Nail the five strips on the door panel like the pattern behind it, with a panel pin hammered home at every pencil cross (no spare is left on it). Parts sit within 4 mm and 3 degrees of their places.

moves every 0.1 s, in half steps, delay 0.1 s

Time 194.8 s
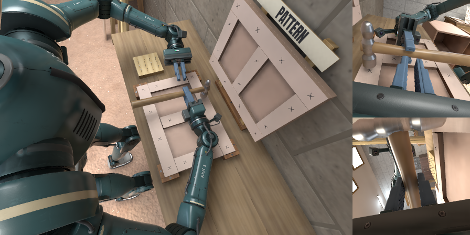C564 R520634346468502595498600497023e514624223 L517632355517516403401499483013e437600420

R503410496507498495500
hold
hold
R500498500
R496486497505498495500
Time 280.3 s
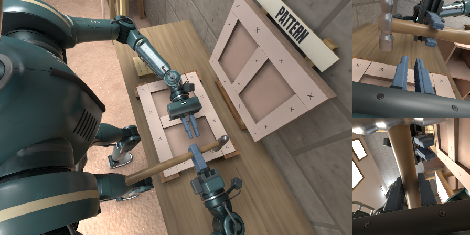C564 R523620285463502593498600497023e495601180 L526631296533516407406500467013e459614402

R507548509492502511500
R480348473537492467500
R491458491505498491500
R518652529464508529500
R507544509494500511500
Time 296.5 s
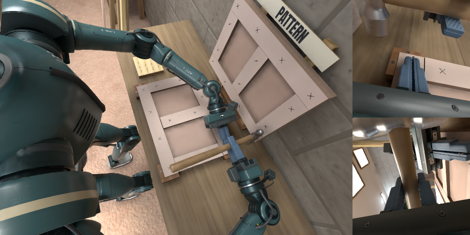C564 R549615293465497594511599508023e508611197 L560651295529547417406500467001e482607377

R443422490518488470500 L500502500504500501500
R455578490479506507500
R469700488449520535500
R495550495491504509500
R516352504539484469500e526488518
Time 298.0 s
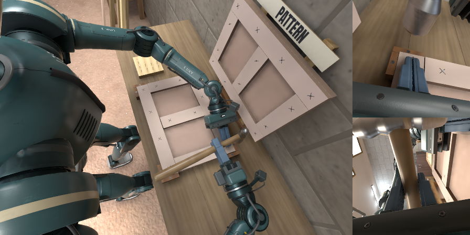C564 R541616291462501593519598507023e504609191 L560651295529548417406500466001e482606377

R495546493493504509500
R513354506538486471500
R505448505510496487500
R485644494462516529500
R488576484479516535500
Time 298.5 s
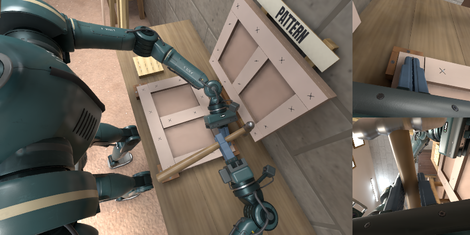C564 R540629290466506594509600496023e502611190 L560651295529548418406500466001e482606377

R510408487516504514500
R555416510516498502500e534494529
R593526531502498502500e559526581
R576558531495500503500
R530526514
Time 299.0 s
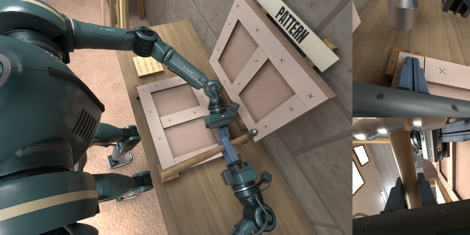C564 R553624293467499594500600501023e510613200 L560651295529548417406500467001e482606378

hold
hold
R478458497510496485500
R453414491520492473500
R443396488523490467500
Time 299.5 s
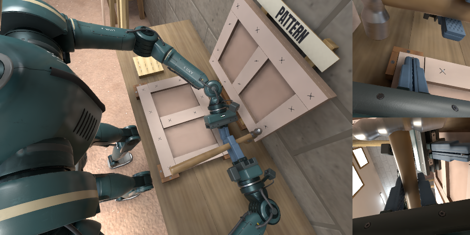C564 R551619293466498594507600505023e508611197 L560651295529548417406500467001e482606377

R445430488516494474500
R458582486477508507500
R470704484449518533500
R495552493491502509500
R513350508540484471500
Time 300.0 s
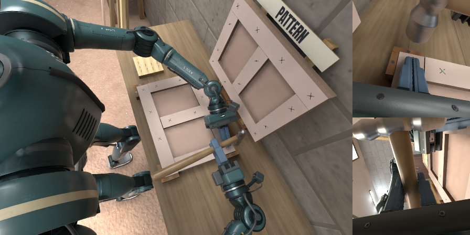C564 R540632290469509595506600493023e502611190 L560651295529548418406500466001e482606378

R505454505508496487500
R487650490462516529500e482504485
R493580479479514535500
R516406484518504513500
R557418512520498503500
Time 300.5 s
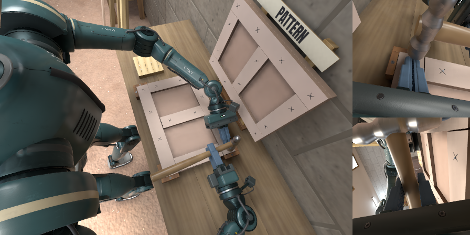C564 R541626288470504595502600496023e501608188 L560651295529548418406500467001e482606377

R590524535504498503500
R572556532497500504500
R528526514
hold
R500500500
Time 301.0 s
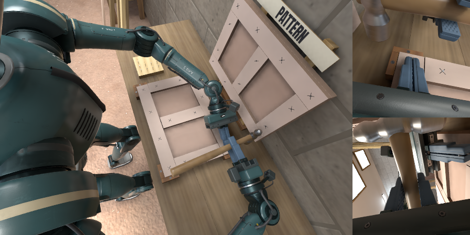C564 R554625293469499595500600501023e509614200 L560651295529548418406500466001e482606377

L500502500500500500512
hold
hold
hold
L498500502
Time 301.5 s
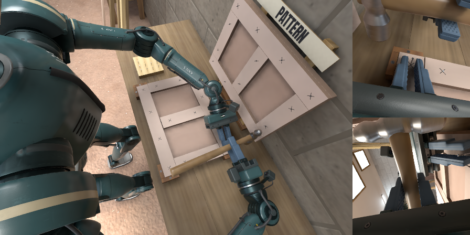C564 R555625293469499595500600501023e509614200 L560651294530548417406500466013e482606377

L494496515
L487490533
L472474539494502499500
R496496501 L457460532484504496500
R484494500 L447452519477506493500
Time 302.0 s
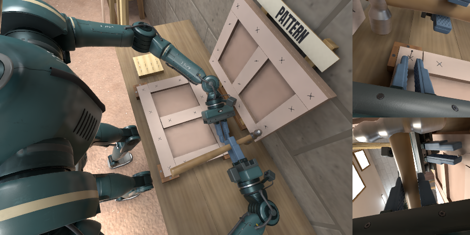C564 R554625293469499595500600501023e509614200 L554646301529544415405500468013e477606387

R468490496 L443450504473508492500
R452484493 L444450498471508492500
R444482494 L448454499473508492500
R450484495 L460462498479506493500
R462488495500498500500 L472474498484504496500
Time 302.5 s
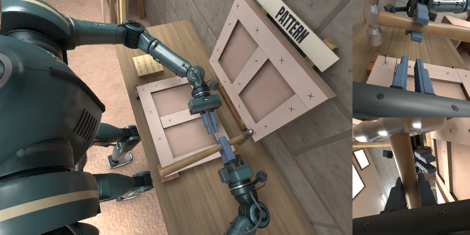C564 R543622292470500595500600500023e503611191 L541633301526520406404500474013e465615395

R480492497 L484486498
L494496501496502499500
R500498500 L500500500
L500502498500500500500
hold
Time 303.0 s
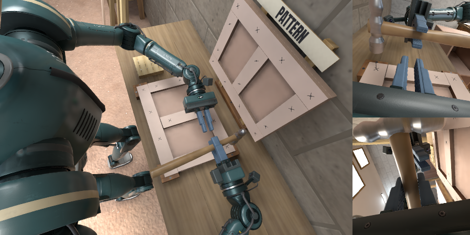C564 R540622292469500595499600500023e502610190 L539632301525516404403499475013e464617396

hold
R515428494529492480500 L500500502
R526392489547486466500
R505540497503500494500e501512508
R477690505457516530500 Le504494503
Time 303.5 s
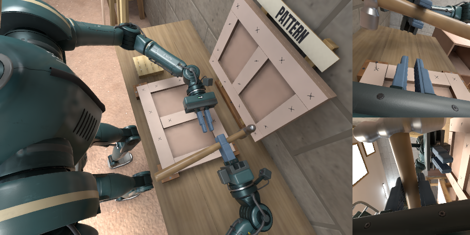C564 R543615291464490593510598514023e504612193 L539632301525516405403499475013e463617396

R490554499488504510500
R517352494538486471500
R504458501508496489500
R477652503462514527500
R492550497492504511500
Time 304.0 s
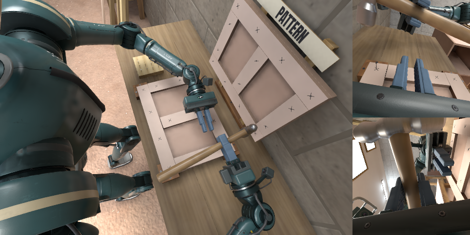C564 R542623291467495594506600507023e501614192 L539632302525516405403499475013e464616396

R521350495540486471500
R504460501507496491500e510488501
R477652503460514525500
R492546497493504509500
R519350495540486471500
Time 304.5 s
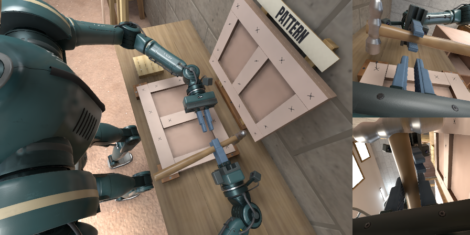C564 R541628291469495595502600506023e501614192 L539632301525517405403499475013e464616396

R508448501510496487500
R479650505460514527500
R480606501466514528500
R496452501494504503500
R502422500501498496500
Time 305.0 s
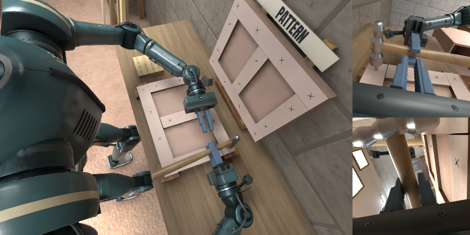C564 R541630291471501596499600499023e501612190 L539632301525517405403499475013e464616396

R500464500
hold
hold
R507434491529490482500
R510402483544486472500e515508520
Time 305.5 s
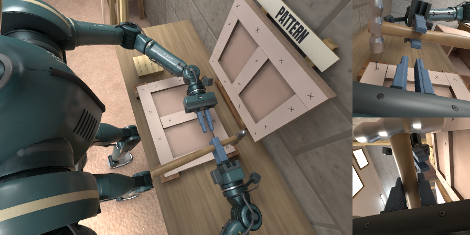C564 R541617291467494594504600508023e502611191 L539632301525516405403499475013e464616396

R502546498502500500500e499512508
R488694514455516532500
R496550501491504509500
R508348485541486469500
R501462496507496493500
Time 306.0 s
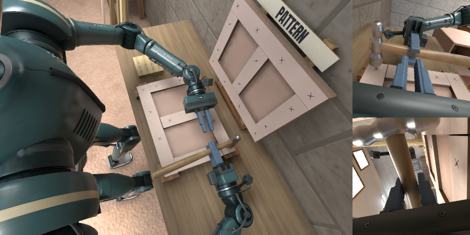C564 R542616290465488593508598515023e503613192 L539632301525516405403499475013e464616396

R486654512458512526500
R496550501489504509500
R510348487540488471500e516482502
R502458498509496491500e506490499
R486652510462512527500e488516500
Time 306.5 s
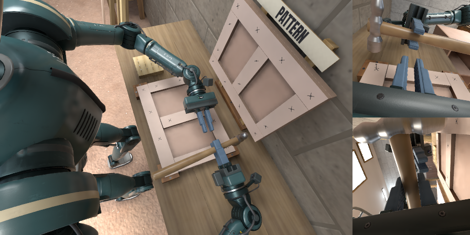C564 R542614290465488593511598516023e503612192 L539632301525516405403499475013e464616396

R496548499493504509500e494508499
R510350487540488473500
R502462498507496493500
R486656512460512527500
R494550501491504509500
